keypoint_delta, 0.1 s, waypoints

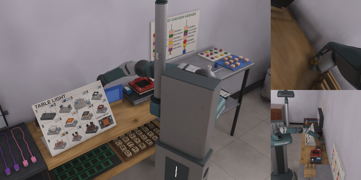R -342 1019 1443, -1 100 0, -83 -1 55, 9, tips 15 28 124, 15 62 125, 6 43 72. Base. Camera 1033, -2 54 84, 100 3 0

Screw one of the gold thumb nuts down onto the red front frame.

R498499500495501506511501496t501514496i502488496m500500498
